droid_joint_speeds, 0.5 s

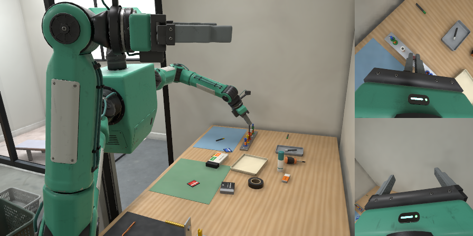R joints 43 61 31 112 -99 83 5, 484 -532 634, 96 27 -7, 27 -96 -5, 110. L joints 52 86 -69 112 52 -56 61, 545 549 116, 50 20 -84, 38 -93 0, 7. Torso joints 651. Base. Camera 532 -966 641, -24 92 -31, 97 24 -6

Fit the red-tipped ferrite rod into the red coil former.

[0.00, 0.00, 0.00, 0.00, 0.00, 0.00, 0.00, 0.00, -0.02, -0.01, -0.01, -0.01, -0.02, 0.02, 0.01, 1.00, 0.000, 0.000, 0.000, 0.000]
